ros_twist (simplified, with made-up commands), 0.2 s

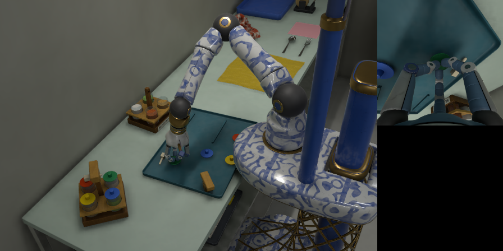R 439 151 852, 17 3 -99, 97 16 17, 6, tips 0 -9 143, 12 4 145, -12 4 145. Base. Camera -220 1063 1927, 42 -65 -63, -87 -49 -7

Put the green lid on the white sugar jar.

twist: {linear: {x: 0.007, y: -0.003, z: 0.064}, angular: {x: 0.00, y: 0.00, z: 0.00}}
gripper: {position: 0.000}
thumb: {thumb_x: 0.000, thumb_y: 0.000, thumb_z: 0.000}
index: {index_x: 0.005, index_y: 0.005, index_z: 0.005}
middle: {middle_x: -0.005, middle_y: 0.006, middle_z: 0.005}
cmd_vel: {linear: {x: 0.000, y: 0.000}, angular: {z: 0.00}}
